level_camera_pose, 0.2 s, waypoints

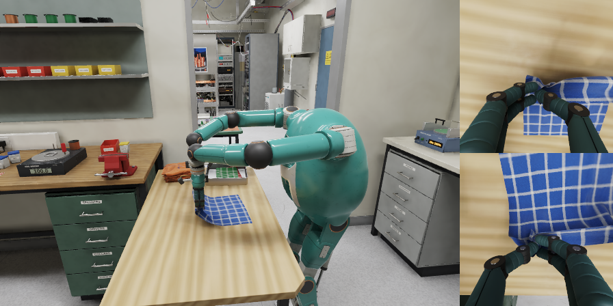R -172 561 1161, 0 100 -1, 16 0 -99, 0, tips 0 -5 142, 12 6 144, -12 6 144. L -140 565 998, 0 100 1, -15 -1 99, 0, tips 0 6 142, 12 -6 144, -12 -7 144. Base. Camera 668, -1 32 95, 100 2 0
R457640540500600499516500401000t500500500i500500500m500500500 L465641499500600501485499599000t500500500i500500500m500500500 B500500500

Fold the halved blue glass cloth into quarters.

R461636542500600500518500402000t500522486i500482490m500481490 L470637501500600501483499599000t500478485i500518490m500519490
